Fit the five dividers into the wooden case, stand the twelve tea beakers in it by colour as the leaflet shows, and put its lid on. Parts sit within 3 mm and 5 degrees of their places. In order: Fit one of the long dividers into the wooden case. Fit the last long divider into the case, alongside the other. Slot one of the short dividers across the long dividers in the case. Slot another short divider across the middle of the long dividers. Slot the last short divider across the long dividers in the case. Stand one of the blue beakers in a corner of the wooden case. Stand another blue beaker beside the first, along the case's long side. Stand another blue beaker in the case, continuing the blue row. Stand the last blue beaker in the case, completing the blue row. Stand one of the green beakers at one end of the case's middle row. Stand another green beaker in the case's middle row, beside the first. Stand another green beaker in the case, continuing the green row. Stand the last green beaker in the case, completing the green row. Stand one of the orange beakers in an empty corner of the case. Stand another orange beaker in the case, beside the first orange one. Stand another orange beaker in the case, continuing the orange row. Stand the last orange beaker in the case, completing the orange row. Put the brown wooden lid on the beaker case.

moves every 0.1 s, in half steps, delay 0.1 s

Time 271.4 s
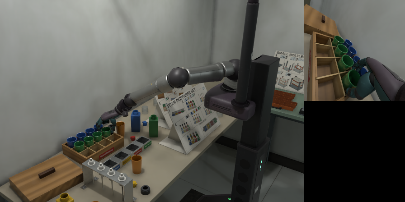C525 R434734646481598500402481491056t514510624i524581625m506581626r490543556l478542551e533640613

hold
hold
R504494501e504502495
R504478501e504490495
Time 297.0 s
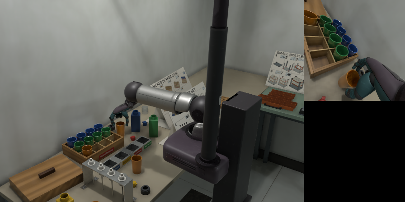C525 R453734666500600500401500513060t515509625i524584625m506584625r490540566l478539560e481646585

Rt500504500i500495500m500495500
Rt500504500i500495500m500495500
Rt500504500i500495500m500495500
Rt500504500i500495500m500495500
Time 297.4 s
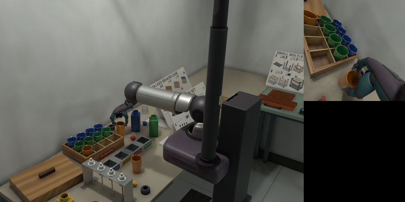C525 R452734666500600500401500513050t515513625i524578625m506578625r490540566l478539560e481646585

Ri499499500m500499500
Rt500510499i499497499m500497499r500500498l500500498
Rt501516498i499494499m500495498r500500497l501500497
Ri499492499m500493498r500500497
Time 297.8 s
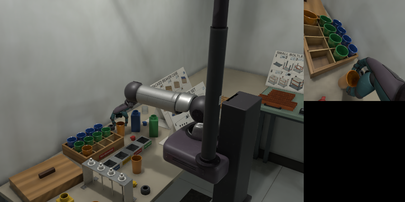C525 R453734666500600500401500513047t515515625i524577625m506577625r490540565l478539559e481646585

Rt501517497i499490499m500491498r500500497l501501497
Rr500500497
Rr500500497l500500498
Rr500500497l500500498
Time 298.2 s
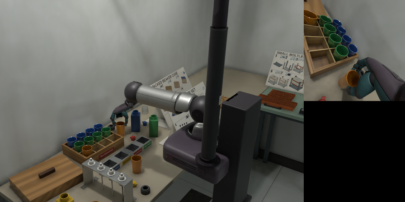C525 R453734666500600500401500513046t515515624i524576626m506576625r490540561l479540555e481646585

hold
R502490499r500501497l500501498
R502472499
R501442498
